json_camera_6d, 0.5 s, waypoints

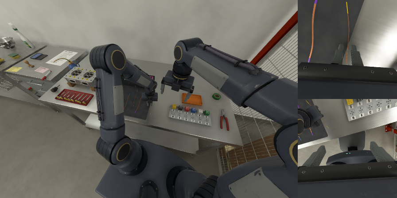R 125 -20 495, 0 60 80, 91 34 -25, 110. L 7 41 791, 0 60 80, 100 1 0, 18. Camera 1546, 0 -60 -80
{"right": {"position": [0.125, -0.020, 0.495], "rotation": [0.419, -0.729, 0.542, 0.908, 0.336, -0.251], "gripper": 0.110}, "left": {"position": [0.007, 0.041, 0.791], "rotation": [0.011, -0.803, 0.596, 1.000, 0.012, -0.003], "gripper": 0.018}}

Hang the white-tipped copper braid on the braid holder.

{"right": {"position": [0.125, -0.020, 0.495], "rotation": [0.419, -0.729, 0.541, 0.908, 0.336, -0.250], "gripper": 0.110}, "left": {"position": [0.007, 0.047, 0.804], "rotation": [0.018, -0.802, 0.597, 1.000, 0.017, -0.007], "gripper": 0.018}}
